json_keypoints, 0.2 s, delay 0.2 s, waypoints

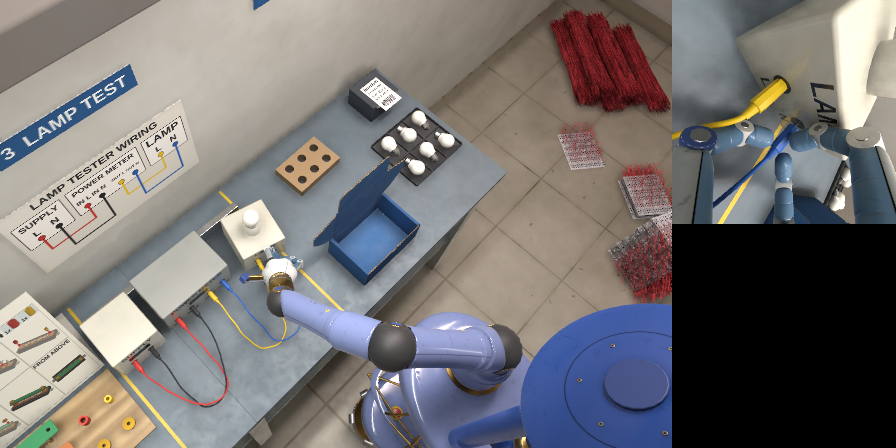R 581 290 41, 65 -30 -69, 30 -74 61, 19, tips 0 -20 132, 12 7 130, -16 9 132. Base. Camera 68 539 1437, 33 -29 -90, -54 -84 7
{"arm": {"points": [503.2, 326.3, 124.3, 575.5, 304.2, 29.1, 587.3, 275.2, 52.9], "thumb": [0.0, -19.7, 132.2], "index": [12.4, 7.4, 130.4], "middle": [-16.5, 9.1, 132.4]}, "base": [0.0, 0.0, 0.000]}

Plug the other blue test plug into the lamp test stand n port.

{"arm": {"points": [477.2, 317.6, 106.4, 565.4, 308.1, 22.1, 579.2, 274.9, 54.1], "thumb": [0.0, -19.7, 132.6], "index": [23.4, 13.8, 135.0], "middle": [-15.7, 9.2, 132.8]}, "base": [0.1, -0.6, 0.000]}
